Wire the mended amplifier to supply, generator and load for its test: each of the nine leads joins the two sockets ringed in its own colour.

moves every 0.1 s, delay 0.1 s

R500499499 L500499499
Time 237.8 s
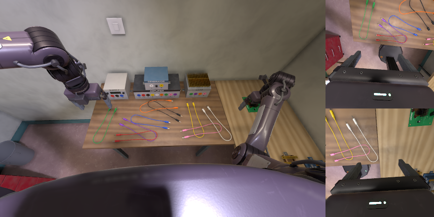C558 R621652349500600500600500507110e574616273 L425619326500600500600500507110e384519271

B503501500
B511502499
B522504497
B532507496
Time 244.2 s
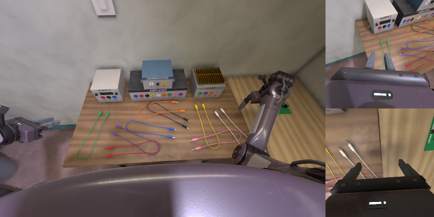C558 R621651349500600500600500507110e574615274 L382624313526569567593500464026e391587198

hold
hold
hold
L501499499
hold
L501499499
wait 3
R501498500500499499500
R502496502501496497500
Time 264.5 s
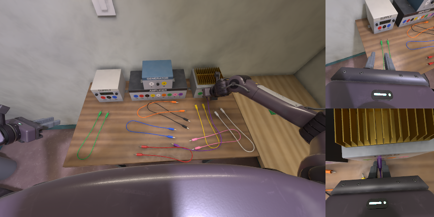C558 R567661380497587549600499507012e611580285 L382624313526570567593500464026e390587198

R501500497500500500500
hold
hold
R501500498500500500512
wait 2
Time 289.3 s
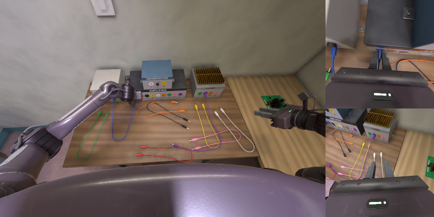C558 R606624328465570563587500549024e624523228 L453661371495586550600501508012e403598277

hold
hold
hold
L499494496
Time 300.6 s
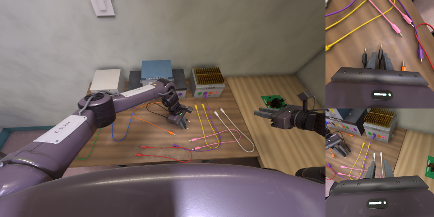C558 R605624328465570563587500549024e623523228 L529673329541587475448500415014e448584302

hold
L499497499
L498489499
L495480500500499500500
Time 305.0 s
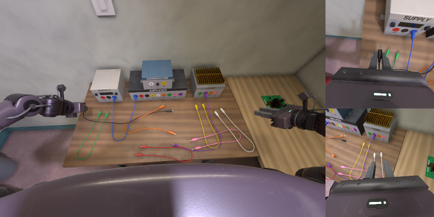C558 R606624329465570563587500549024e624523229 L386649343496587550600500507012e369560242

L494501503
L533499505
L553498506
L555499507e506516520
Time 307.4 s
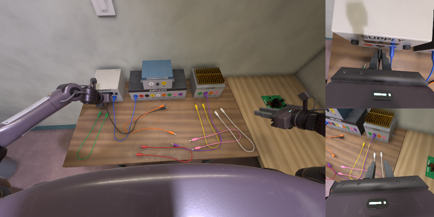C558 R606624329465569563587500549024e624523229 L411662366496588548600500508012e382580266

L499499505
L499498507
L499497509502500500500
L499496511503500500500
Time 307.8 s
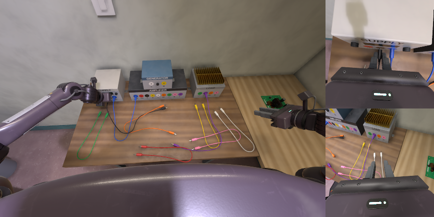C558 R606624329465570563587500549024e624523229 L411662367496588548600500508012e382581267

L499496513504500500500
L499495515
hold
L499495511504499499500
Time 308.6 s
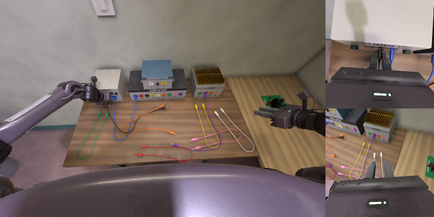C558 R606624329465570563587500549024e624523229 L411662368496588548600500508012e383581268

L500500498
L500500498500500500500
hold
hold
L500500498500500500512
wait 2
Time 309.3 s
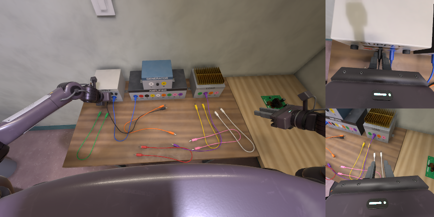C558 R606624328465570563587500549024e624523228 L411662368496587548600500508012e382580267

hold
hold
L499499499
L499495497
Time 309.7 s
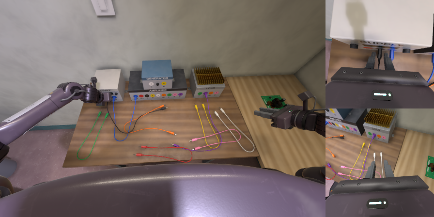C558 R606624328465570563587500549024e624523228 L411662367496587548600500508024e382580267

L500487492
L500480485500501500500
L500476478500503500500
L501478474500507500500
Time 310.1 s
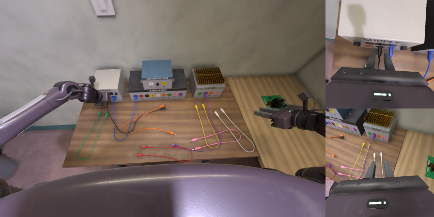C558 R606624328465570563587500549024e624523228 L411657364496587548600500507024e380578264

L502485475500513499500
L502491477500516499500
L502493478500517500500
L502495477500517500500
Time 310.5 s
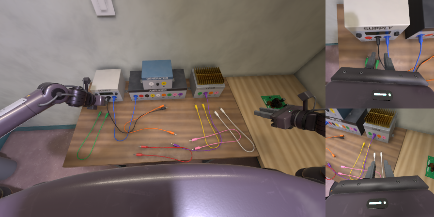C558 R606624328465570563587500549024e624523229 L412650354505587548600500490024e374571256

L502496477500517500500
L502497476501517500500
L502498476501517499500
L502499476500517499500
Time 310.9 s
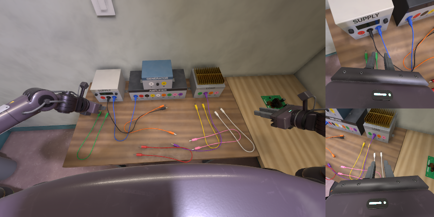C558 R606624328465570563587500549024e624523229 L414648344517587546594501465024e370565247

L502499476500517500500
L502499475500517500500
L501498475500517500500
L501498476500517500500
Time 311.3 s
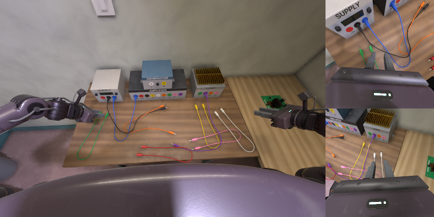C558 R606624329465570563587500549024e624523229 L415648333529587540581500441024e369559241

L501499476500517499500
L502499475500517499500
L502499475500517500500
L501499476500515500500
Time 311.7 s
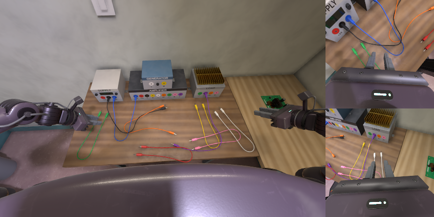C558 R606624329465570563587500549024e624523229 L416647323539587531563500422024e368554237

L501499478500513500500
L500499484500510500500
L500499493
hold
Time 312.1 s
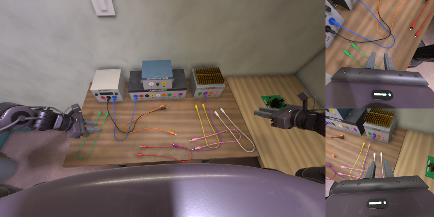C558 R606624329465570563587500549024e624523229 L416647314544587523546500411024e368550234

hold
hold
L500500499 B500500499
B500496493
B499489480
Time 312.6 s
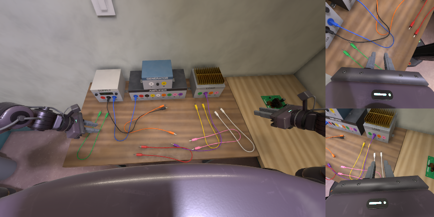C558 R606624329465570563587500549024e624523229 L416647314544587522545500411024e368550234

B497481465
B496474452
B495468442
B495464435
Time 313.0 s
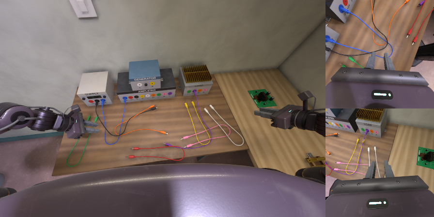C558 R607624328465570563587499549024e626523228 L417647314545587522545500411024e369550234

B494462430
B494462429
B493463431
B494465435
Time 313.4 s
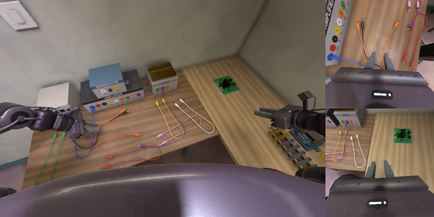C558 R606624328465570563587500549024e624523228 L416647313544587522546500411024e368550234

B495469442
B496475452
B497481465
B499489479
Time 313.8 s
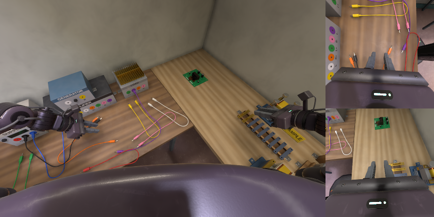C558 R605624328465569563587500549024e623523229 L416647314544587522546500411024e367550234

B500496492
hold
hold
hold
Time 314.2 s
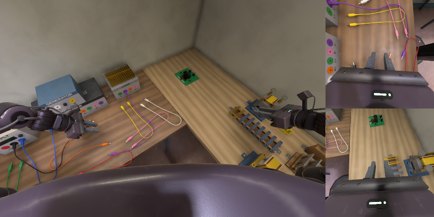C558 R605624329465569563587500549024e624523229 L416647314544587522546500411024e367551234

hold
hold
hold
hold
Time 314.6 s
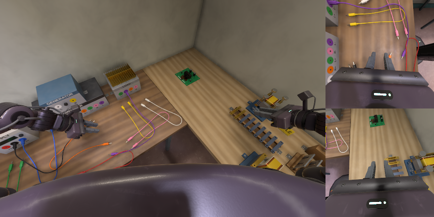C558 R606624329465570563587500549024e624523229 L416647314544587522546500411024e368550234

hold
L500503492500503500500
L502508484500507500500
L502512479500511500500
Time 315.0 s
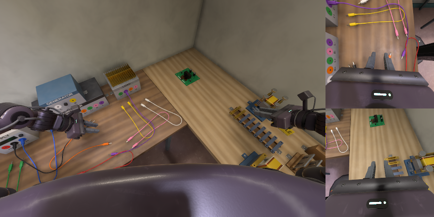C558 R606624329465570563587500549024e624523229 L417648313545587522544500410024e368550234

L502516477501513500500
L502520479500513499500
L501522484500512499500
L501522490500508500500
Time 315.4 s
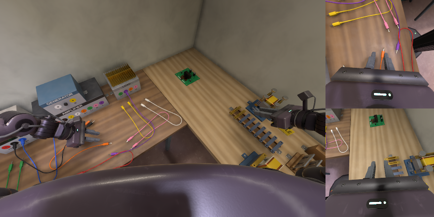C558 R606624329465570563587500549024e624523229 L418655304548587513527500404024e368551235

L501519496500504500500
L500511498500502500500
hold
L500499499
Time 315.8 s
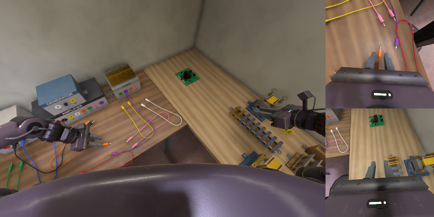C558 R606624329465570563587500549024e624523229 L418663301549586509518500402024e368556237

hold
hold
hold
L502507500
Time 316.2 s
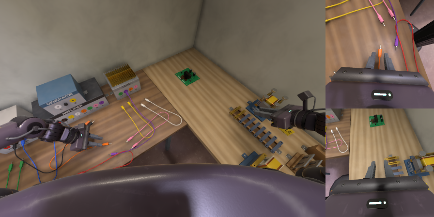C558 R606624329465570563587500549024e624523229 L418663301549587509519500402024e368556237

L504514500501500499500
L504517499
L503516499
L501514499
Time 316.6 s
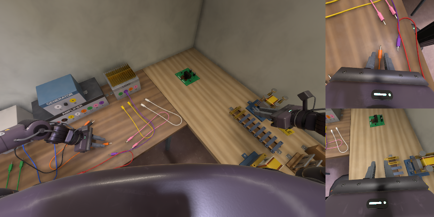C558 R606624329465570563587500549024e624523229 L419669301550586510518500402024e369560239

L501510499
L500505499
hold
hold
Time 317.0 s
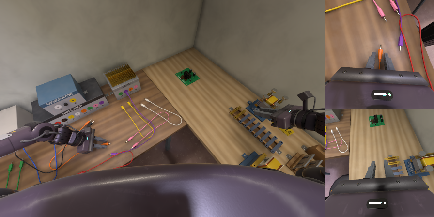C558 R606624329465570563587500549024e624523229 L420673301550586510519500402024e369563240

L500500500500499499476
hold
L500499499500500500500
hold
hold
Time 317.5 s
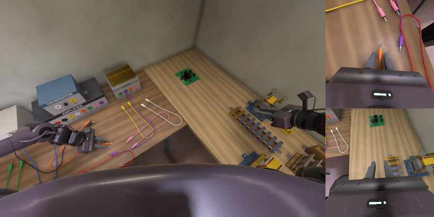C558 R606624329465570563587500549024e624523229 L420673301551586510519500402024e369563240

hold
hold
hold
L499498499
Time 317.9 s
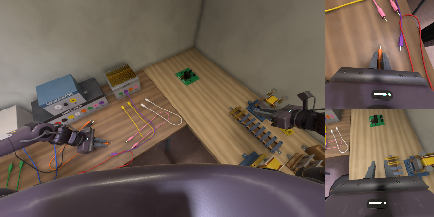C558 R606624329465570563587500549024e624523229 L420672301550586510519500402012e369563240

L499490499
L500481501
L509474506
L521473512
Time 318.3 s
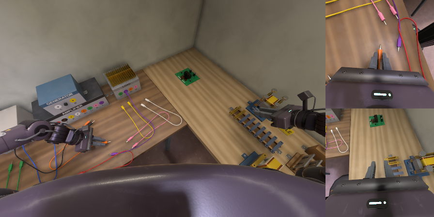C558 R606624329465570563587500549024e624523229 L420667302550586510519500402012e369560239

L534481518
L542489523
L545492525
L545491525
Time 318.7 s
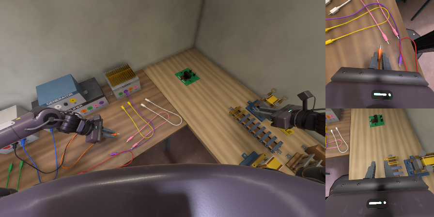C558 R606624329465570563587500549024e624523229 L435659311550586510519500402012e370565244

L542484525500498500500
L538476525500496500500e512513528
L533469524501492500500
L528466522500487500500
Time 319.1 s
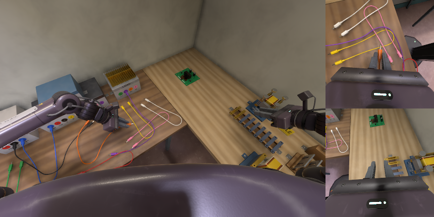C558 R606624328465570563587500549024e624523228 L453651323550586512524500403012e375574256

L523465520500485500500
L521464519500484500500
L520464519500483500500
L521465520500483500500
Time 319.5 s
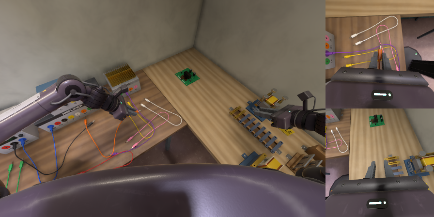C558 R606624328465570563587500549024e624523229 L464636333545586523546500411012e378576264

L523468521500483500500
L526471522500483500500e523498536
L529477523500483500500e527490540
L531483524500483500500e530484541
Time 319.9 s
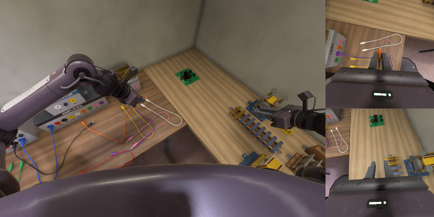C558 R606624328465570563587500549024e624523228 L475622343538586534567500426012e386576278

L533489525500483500500e533478540
L534494525500483500500e537479537
L534497525500483500500e545492532
L534499524500483500500e550501527
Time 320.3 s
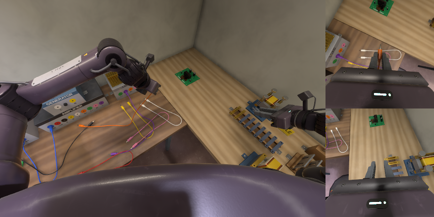C558 R606624328465570563587500549024e623523228 L490618355527586543584500446012e401567295

L535499524500483500500
L535499525500484500500
L533502526500484500500
L526506526501483499500
